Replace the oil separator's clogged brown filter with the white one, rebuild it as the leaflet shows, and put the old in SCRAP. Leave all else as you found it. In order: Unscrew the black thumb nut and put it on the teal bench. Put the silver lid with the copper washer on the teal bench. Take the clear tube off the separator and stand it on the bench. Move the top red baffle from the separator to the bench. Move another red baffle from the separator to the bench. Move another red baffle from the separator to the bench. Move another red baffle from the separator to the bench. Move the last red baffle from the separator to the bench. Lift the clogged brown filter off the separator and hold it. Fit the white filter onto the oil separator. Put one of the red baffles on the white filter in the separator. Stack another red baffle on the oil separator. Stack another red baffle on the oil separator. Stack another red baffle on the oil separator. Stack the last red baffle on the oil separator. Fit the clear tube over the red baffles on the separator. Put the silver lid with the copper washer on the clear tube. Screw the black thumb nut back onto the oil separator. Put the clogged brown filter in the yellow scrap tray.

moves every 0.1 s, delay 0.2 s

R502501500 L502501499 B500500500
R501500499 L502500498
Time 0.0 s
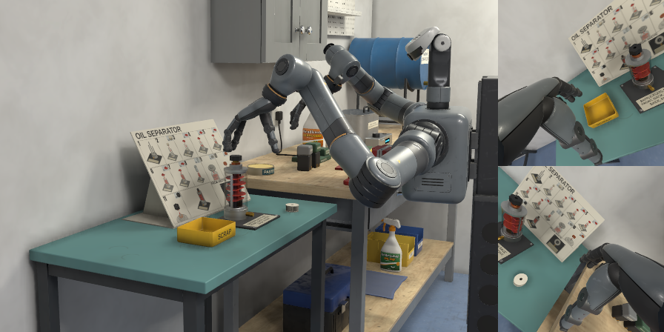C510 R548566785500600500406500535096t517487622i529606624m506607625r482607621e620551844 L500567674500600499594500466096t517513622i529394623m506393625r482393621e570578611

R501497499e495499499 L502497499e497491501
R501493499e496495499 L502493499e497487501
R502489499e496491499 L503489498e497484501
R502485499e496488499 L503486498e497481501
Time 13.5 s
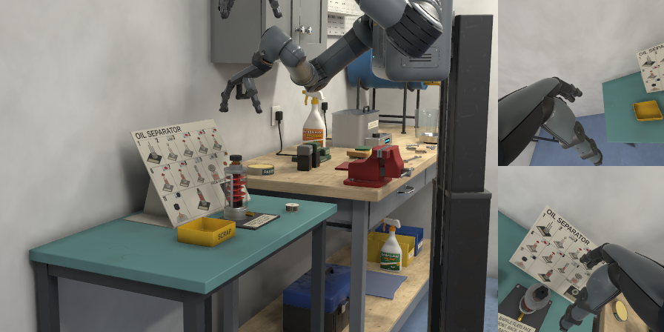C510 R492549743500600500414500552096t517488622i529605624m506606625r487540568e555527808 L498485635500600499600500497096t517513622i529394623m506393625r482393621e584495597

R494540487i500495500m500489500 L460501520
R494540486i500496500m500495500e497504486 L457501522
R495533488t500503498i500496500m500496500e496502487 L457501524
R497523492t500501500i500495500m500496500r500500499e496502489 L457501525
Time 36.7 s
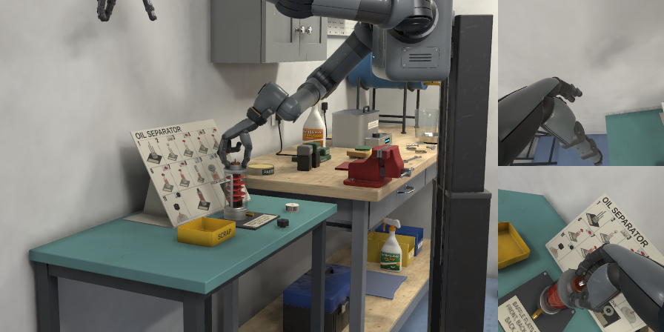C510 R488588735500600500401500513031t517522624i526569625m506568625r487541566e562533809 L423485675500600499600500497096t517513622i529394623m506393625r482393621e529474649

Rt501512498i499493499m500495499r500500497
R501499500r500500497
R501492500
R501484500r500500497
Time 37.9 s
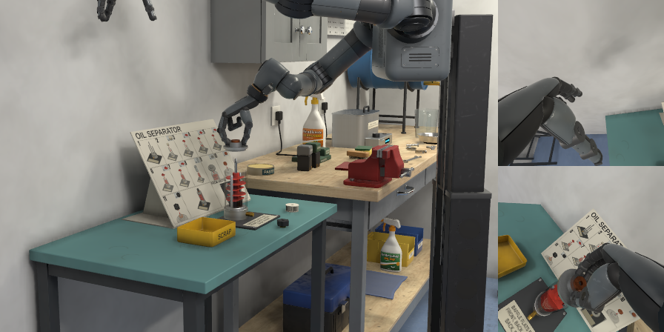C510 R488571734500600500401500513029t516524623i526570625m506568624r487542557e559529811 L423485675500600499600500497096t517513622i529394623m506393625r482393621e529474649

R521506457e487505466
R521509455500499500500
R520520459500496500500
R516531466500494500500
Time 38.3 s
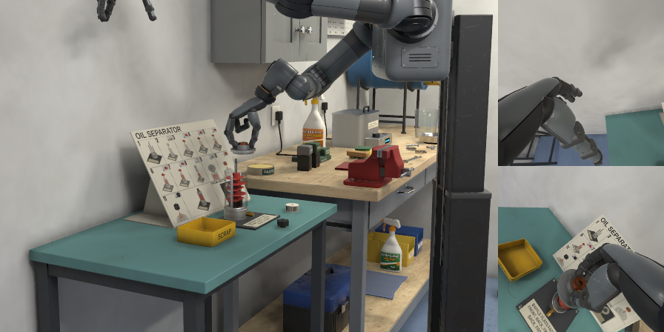C510 R494572720500600500401500513028t516523623i526569625m506567624r487542557e555531801 L423485675500600499600499497096t517513622i529394623m506393625r482393621e529474649

R514541474499492500500
R511545479499491500500e502505486
R510547481500490500500e501504485
R510547482499490500500e503505483
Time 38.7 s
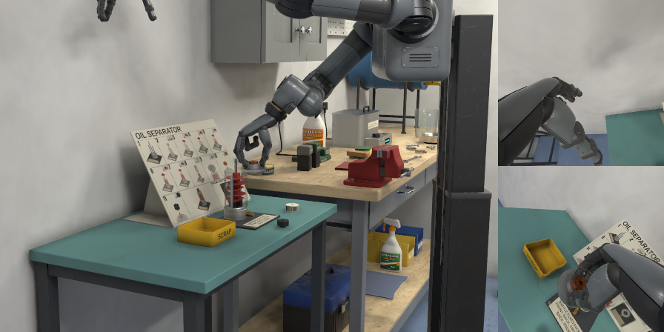C510 R501585704501600501400501505028t516523623i526569625m506567624r486542557e556536789 L423485674500600499600500498096t517513622i529394623m506393625r482393621e529474649

R510547484499492500500e505506482
R508546487499493500500e505506481
R505542492e505505482
R503535498e505504484
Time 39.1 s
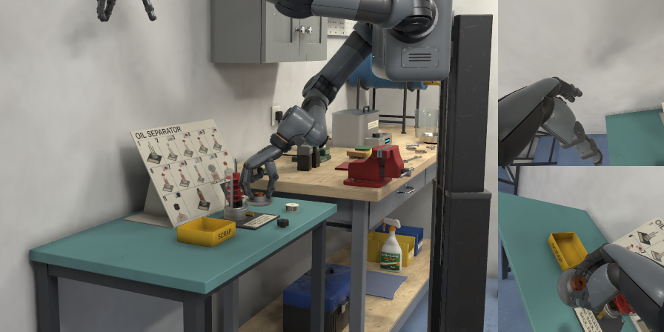C510 R505605695501600501400501491028t516523623i526569625m506567624r487542557e558539783 L423485675500600499600500497096t517513622i529394623m506393625r482393621e529474649

R502526501t503518496e504503487
R501517502
R501508502500500501500
hold
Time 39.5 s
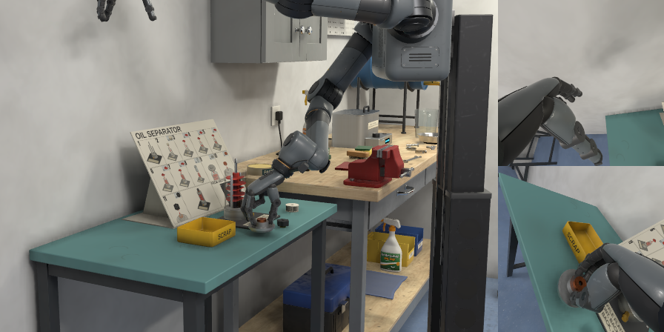C510 R506621693501600500401501487028t516523623i526569625m506567624r486542557e561541777 L423485675500600499600500497096t517513622i529394623m506393625r482393621e529474649

hold
hold
R501502500t501509499i500495499m500496499
R501503500t499500500i500499500m500499500
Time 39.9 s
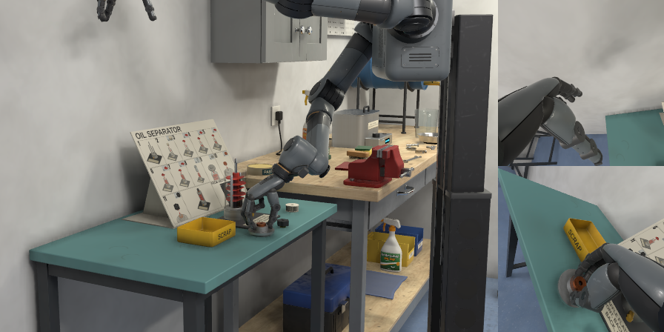C510 R506623693500600500401500487028t517523623i526569625m506567624r486542557e562542776 L423485675500600499600500497096t517513622i529394623m506393625r482393621e529474649

Rt500499500i500501500m500501500
R502501501t500499500i500502500m500502500
Rt500499500i500503500m500503500
R502499501t500498500i500503500m500503500
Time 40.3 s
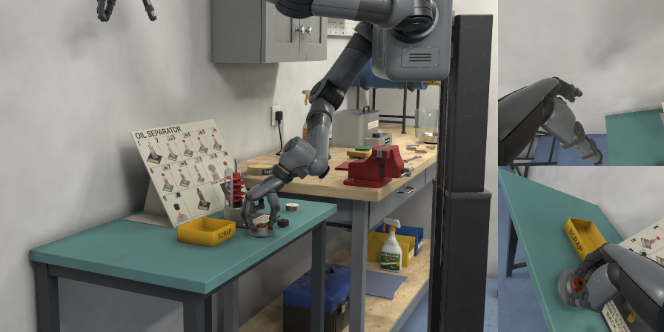C510 R505624693500600500401500487032t517521624i526571625m506568625r486542557e562542775 L423485675500600499600500497096t517513622i529394623m506393625r482393621e529474649

R501490501t500492500i501510500m500509500r500499504
R500478502t500487500i501513500m500514500r500499505
R498466507500503500500t500484500i501516499m500517500r500499505
R495457514500506500500t500482500i502516499m500518500r500499505e487490517
R494453518500507500500i501512500m500514500r500499505e486488518
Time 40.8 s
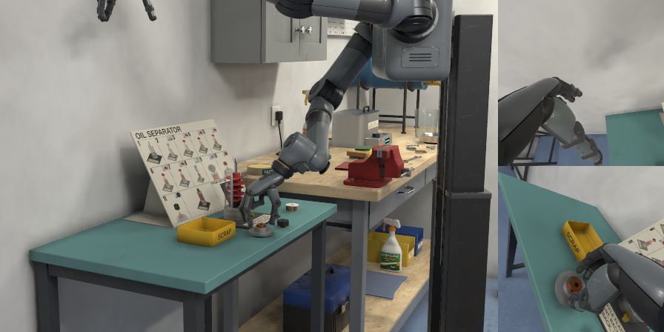C510 R505619693500600500401500487048t517515624i527580625m506577625r487541560e561541778 L423485675500600499600500497096t517513622i529394623m506393625r482393621e529474649

R493451520501508500500e489488517
R493451521501509499500i500502500e490489514
R492451521501509500500e490488513
R491454523501508500500
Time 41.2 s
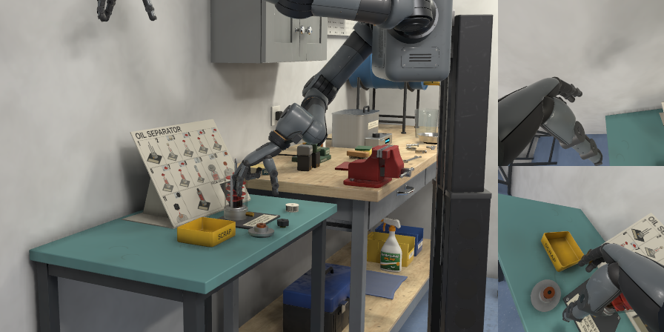C510 R502598701500600500400500498083t516497624i528596625m506596625r487540566e557538787 L423485675500600499600499497096t517513622i529394623m506393625r482393621e529474649

R489459527501507500500
R487472533500505500500
R485484538500503500500
R484494541e501488527
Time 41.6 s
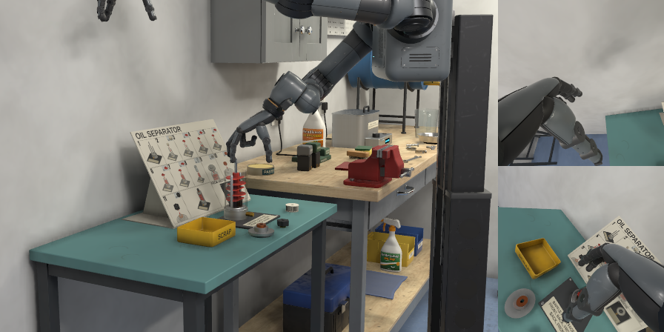C510 R498578711500600500401500510084t516496624i528596625m506597625r487540566e555534795 L423485675500600499600500497096t517513622i529394623m506393625r482393621e529474649

R484500539
R487506532
R491513523
R496519513
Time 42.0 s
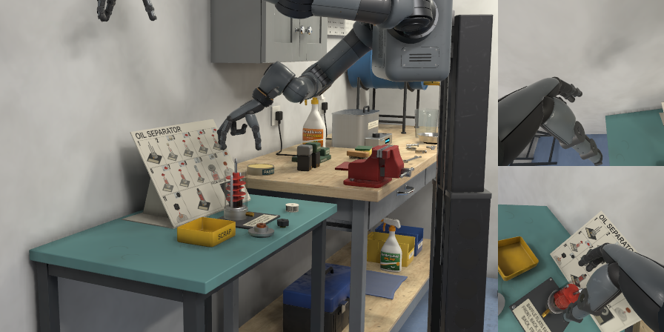C510 R490574728500600500401500513084t516496624i528596625m506597625r487540566e557530807 L423485675500600499600500497096t517513622i529394623m506393625r482393621e529474649

R500523504
R501524500
R502524500e498503492
R502525500e497503492
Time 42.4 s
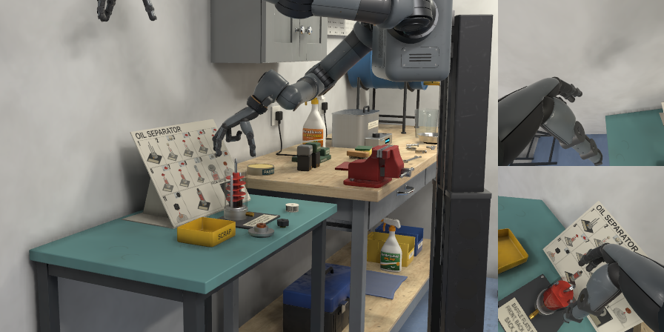C510 R488581735500600500401500513084t516496624i528596625m506597625r487540566e561531811 L423485675500600499600500497096t517513622i529394623m506393625r482393621e529474649

R501524500
R502522500
R502518500
R502511500
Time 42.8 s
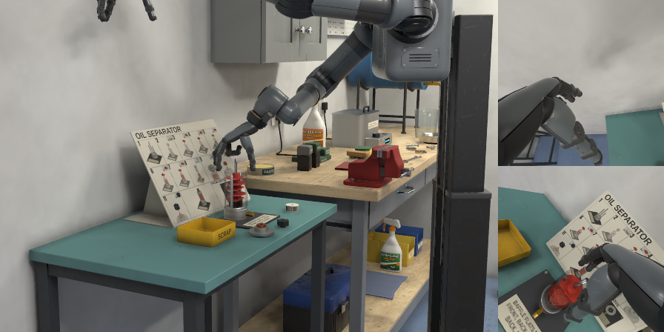C510 R488592735500600500401500513084t516496624i528596625m506597625r487540566e562533809 L423485675500600499600500498096t517513622i529394623m506393625r482393621e529474649

hold
hold
hold
R501501500t500505500i499495500m500495500
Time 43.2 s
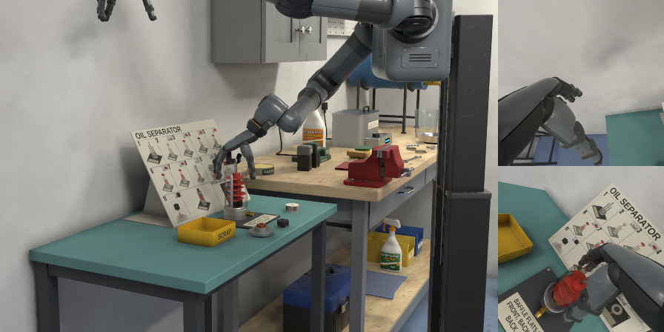C510 R488597735500600500401500513084t516496624i528596625m506597625r487540566e563534808 L423485675500600499600500497096t517513622i529394623m506393625r482393621e529474649

R501502500t500510500i499489500m500489500
Rt500511500i499488500m500488500
Rt500510500i499489500m500488500
Rt500510500i500496500m500495500
Rt500501500i500499500m500500499
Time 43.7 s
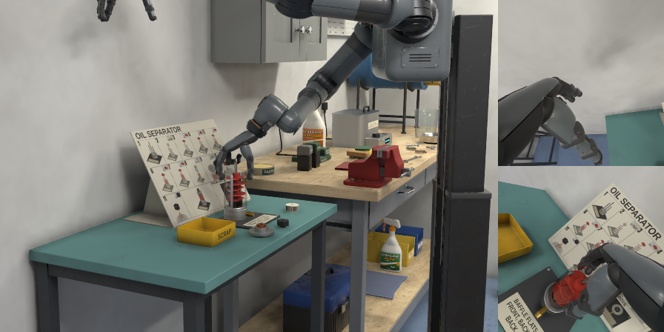C510 R488597735500600500401500513064t517506624i527586625m506586625r487540566e563534808 L423485675500600499600500497096t517513622i529394623m506393625r482393621e529474649

Rt501506500i500498500m500498499r500500499
Rt501511500i500495500m500495499r500500497
Rt501513500i500494500m500494500
R502499500t501513499i499492499m500493499r500500497
R502491500m500493499r500500497
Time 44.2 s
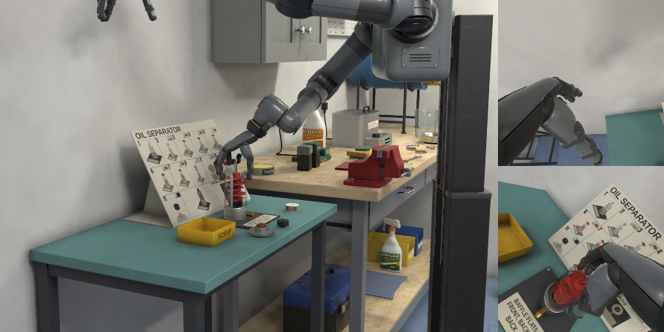C510 R488597735500600500401500513062t517507624i527585625m506585624r487540565e563534808 L423485675500600499600500497096t517513622i529394623m506393625r482393621e529474649

R501481500
R501471500r500500497e489490501
R501466500e488488502
R502465500i500494500r500501497e489489500
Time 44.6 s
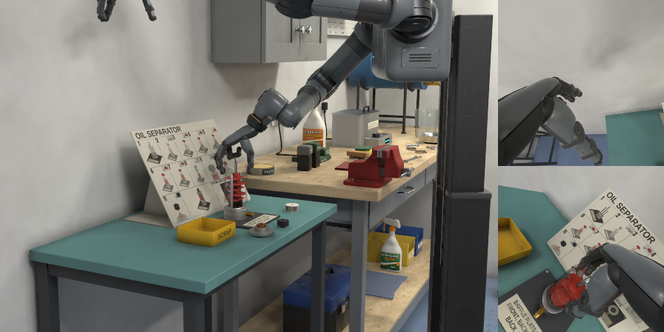C510 R488591735500600500401500513061t517506623i527584624m506584624r487540561e562534809 L423485675500600499600499497096t517513622i529394623m506393625r482393621e529474649

R502464500e489489499
R502464500e488489499
R501464500r500501498e488489498
R501465500e488489497
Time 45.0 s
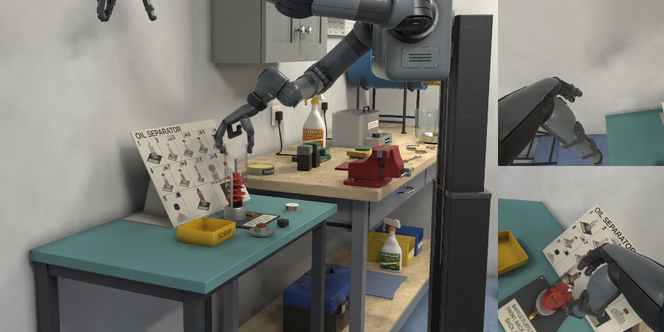C510 R488575735500600500401500513061t517507623i527584624m506584624r487541558e560529812 L423485675500600499600500497096t517513622i529394623m506393625r482393621e529474649

R501465500e488488496
R502468500e488489496
R502473499
R502482494
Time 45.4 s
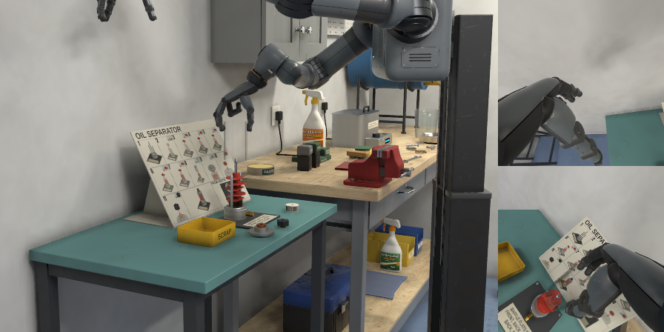C510 R487559735500600500401500513061t517507623i527584624m506584624r487542556e556525812 L423485675500600499600499497096t517513622i529394623m506393625r482393621e529474649

R503492486
R504500474501500500500
R506503463
R507504454
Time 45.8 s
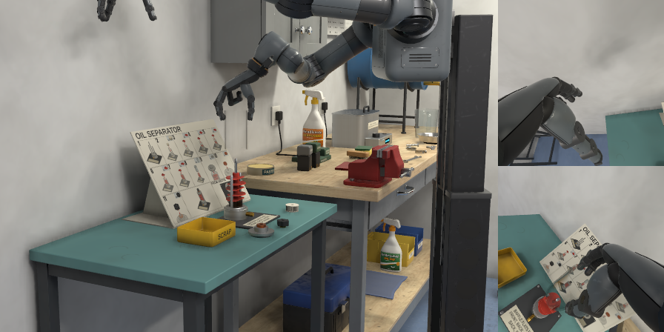C510 R488553731500600500401500513061t517507623i527584624m506584624r487542556e553523810 L423485675500600499600500497096t517513622i529394623m506393625r482393621e529474649

R507507451500499500500e485498460
R507515453500496500500e489498464
R507524457500492500500e494501469
R506531463499490500500e498503476
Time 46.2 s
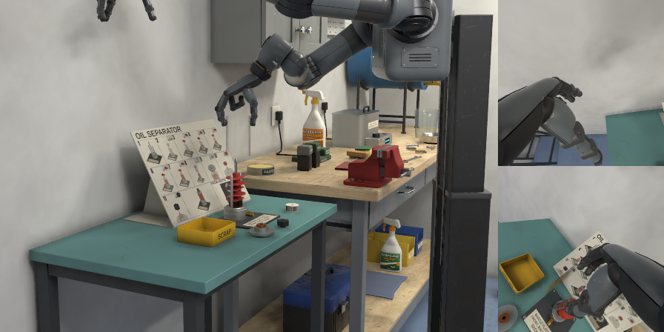C510 R490555710501600501401500512061t517507623i527584624m506584624r487542556e547524794 L423485675500600499600500498096t517513622i529394623m506393625r482393621e529474649

R506536468499488500500e500504480
R505539470499487501500e501504481
R505540469499487501500
R505539469499487500500
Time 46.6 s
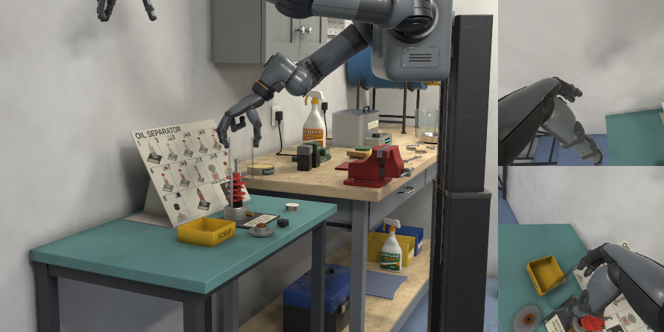C510 R492570694501600501400501496061t517507623i527584624m506584624r487542556e545525783 L423485675500600499600500498096t517513622i529394623m506393625r482393621e529474649

R506539469499487500500
R505540473499488500500
R504540479499491500500
R503538488499495500500e507503479
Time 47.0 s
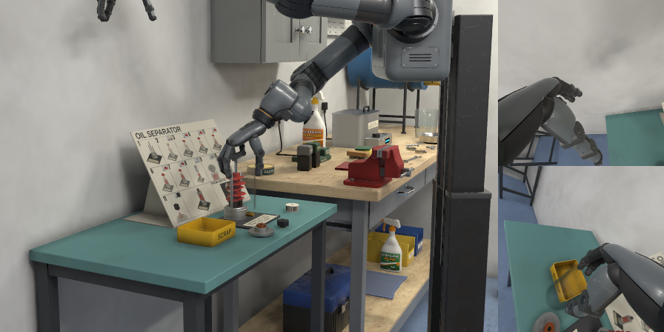C510 R493587680501600501403501477061t517507623i527584624m506584624r487542556e547528773 L423485675500600499600500497096t517513622i529394623m506393625r482393621e529474649

R503534497e506503485
R502525501
R502517502
R502507502500499501500
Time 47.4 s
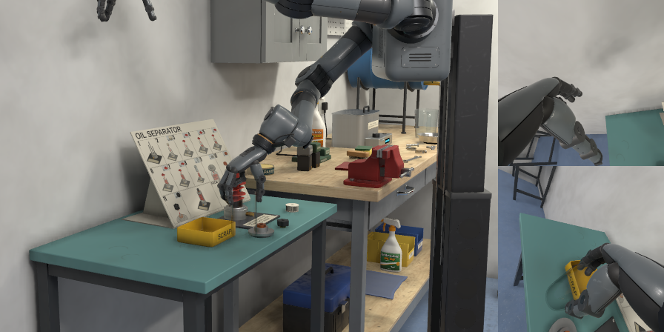C510 R494603675501600501404501470061t517507623i527584624m506584624r487542556e551530765 L423485675500600499600500498096t517513622i529394623m506393625r482393621e529474649

R502503502
hold
hold
hold
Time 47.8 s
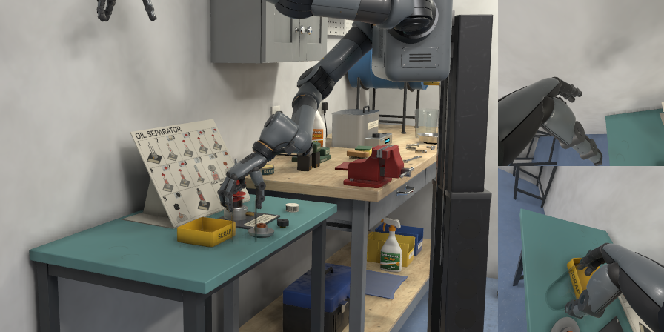C510 R493606676500600501405500470061t517507623i527584624m506584624r487542556e552532764 L423485675500600499600500497096t517513622i529394623m506393625r482393621e529474649

Rt500513500r500501500
R502501500t500507500i500497500m500497500
R502503500t501500500i500499500m500499500r500499500
R502503501t500499500i500501500m500501500r500499500
Rt500499500i500502500m500502500
Rt500499500i500503500m500503500
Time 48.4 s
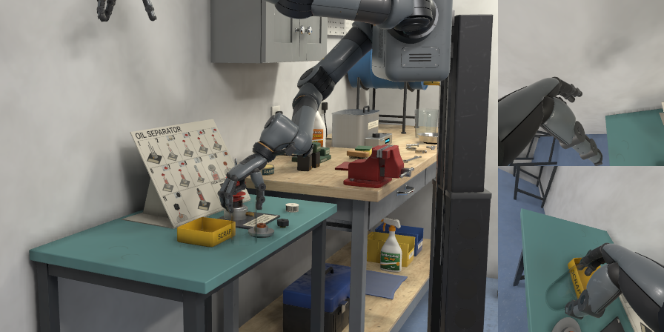C510 R494606675500600501405500470063t517505623i527585624m506585625r487542556e552532764 L423485675500600499600500497096t517513622i529394623m506393625r482393621e529474649

R501501501t500498500i500503500m500503500
R501494501t500493500i501509500m500508500r500499504
R502482500t500488500i501511501m500513500r500499505
R502475501t500487499i501512500m500515500r500500507
R502475501i501506500r500499506
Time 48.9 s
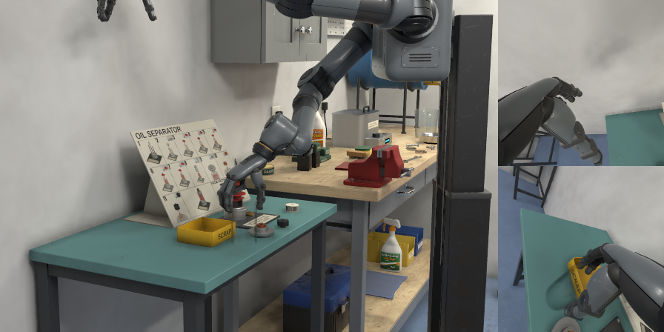C510 R493605676500600501405500470071t517502623i527589625m506589625r487541557e552532764 L423485675500600499600500497096t517513622i529394623m506393625r482393621e529474649

R502482501i500505499r500499505
R502492500
hold
hold
